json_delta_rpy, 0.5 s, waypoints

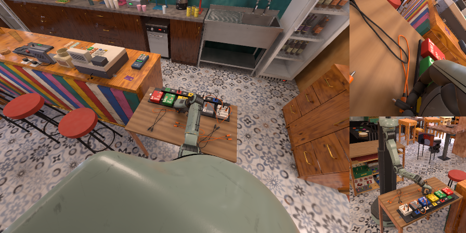R 576 361 18, 20 3 -98, -15 99 0, 0, tips 22 42 128, 24 69 130, 8 53 78, -13 50 70. Base. Head 38 57. Camera 86 43 817, 44 34 -84, 61 -79 0

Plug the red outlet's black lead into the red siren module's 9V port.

{"arm": {"position": {"x": 3.8, "y": 37.8, "z": 58.0}, "rotation": {"roll": 1.1, "pitch": -8.3, "yaw": -1.0}, "thumb": {"thumb_x": 0.2, "thumb_y": 2.3, "thumb_z": -0.9}, "index": {"index_x": 0.0, "index_y": -3.2, "index_z": -1.0}, "middle": {"middle_x": 0.0, "middle_y": 0.2, "middle_z": -0.2}, "ring": {"ring_x": 0.0, "ring_y": 0.2, "ring_z": -0.9}}, "head": {"pan": -0.1, "tilt": 0.0}}
